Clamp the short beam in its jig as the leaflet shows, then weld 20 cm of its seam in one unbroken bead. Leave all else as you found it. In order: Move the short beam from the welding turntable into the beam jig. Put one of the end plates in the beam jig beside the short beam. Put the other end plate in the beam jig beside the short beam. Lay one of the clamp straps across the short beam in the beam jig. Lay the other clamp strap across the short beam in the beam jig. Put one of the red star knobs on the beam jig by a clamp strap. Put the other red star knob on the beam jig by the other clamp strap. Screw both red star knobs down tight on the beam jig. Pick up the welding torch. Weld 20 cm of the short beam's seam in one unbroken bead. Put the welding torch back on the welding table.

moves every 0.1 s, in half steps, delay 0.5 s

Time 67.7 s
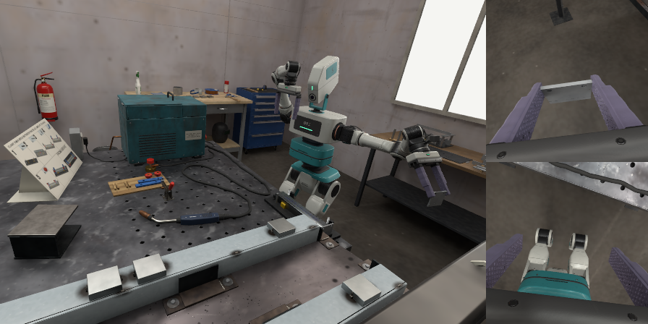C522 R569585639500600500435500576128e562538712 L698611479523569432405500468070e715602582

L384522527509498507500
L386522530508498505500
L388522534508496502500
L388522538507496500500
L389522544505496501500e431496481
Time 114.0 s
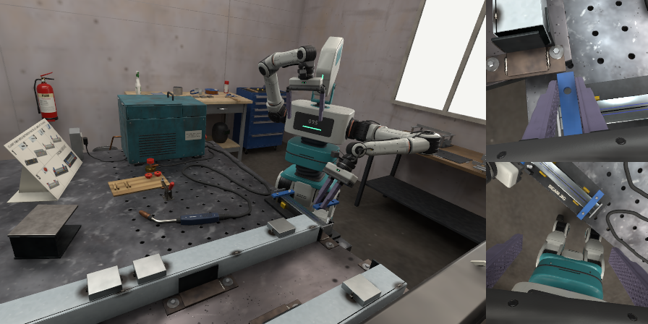C522 R577567548523597506414517547128e531520611 L590639490455585473449500586025e694571516

R550468514517502439500e442556488
R542452512520506435500e439564492
R528438509522508431500e439568494
R512426500526510429500e439576499
R492418491530514429500
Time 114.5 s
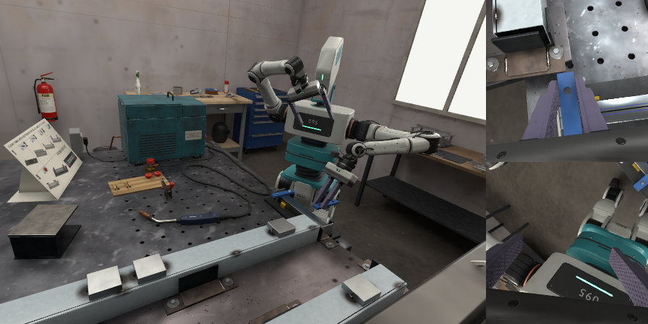C522 R592566552564575518428550549128e518530607 L590639490455585473449500586025e694571516

R470416481535518429500
R448418470536520428500
R425424459540522430500
R401438447545524431500
R381458440548526432500
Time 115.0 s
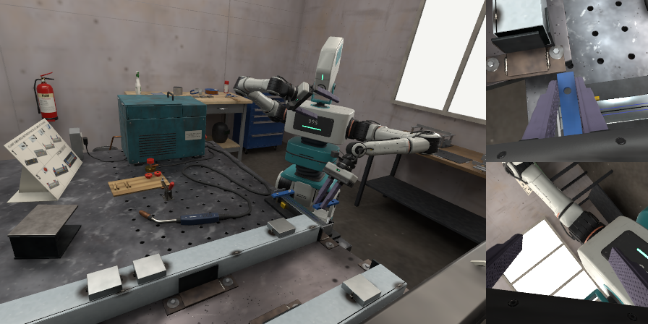C522 R598548553597516520475570567128e501549606 L590640490455585473449500586025e694571516

R365484436552526435500
R356510434556524437500
R354538437559522439500
R355566444561520443500e486578575
R356598441567518444500e491566580
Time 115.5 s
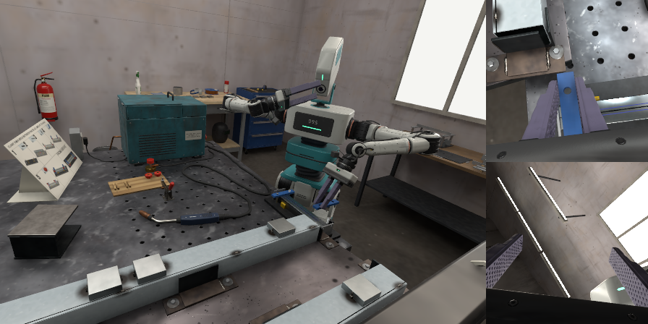C522 R578531542589455495526541587128e490569613 L590640490455585473449500586025e694571516

R349636417583512444500e497548569 L501498502499498498500
R343660395592504439500e500532544
R341674399592504432500e503522521
R340682422589508427500e502514515
R346688456583514423500 L500500500
